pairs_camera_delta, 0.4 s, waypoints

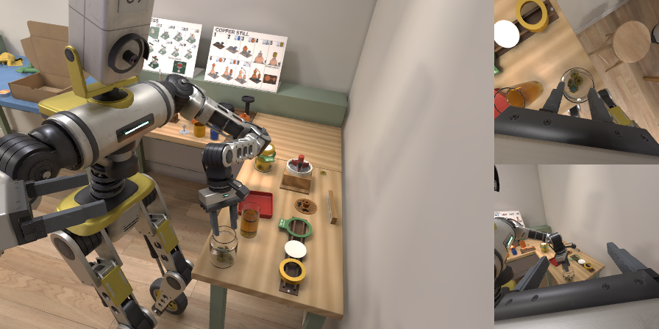R -245 44 463, 80 -22 56, 60 30 -74, 110. L -61 172 825, 6 93 35, -85 23 -47, 44. Base. Camera 735, 9 -82 -57

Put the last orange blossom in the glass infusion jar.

L: position x=+20 y=-23 z=+10 rotation rx=+0.3 ry=-2.5 rz=-1.7 | base forward=+0 left=+0 turn_left=+0.0
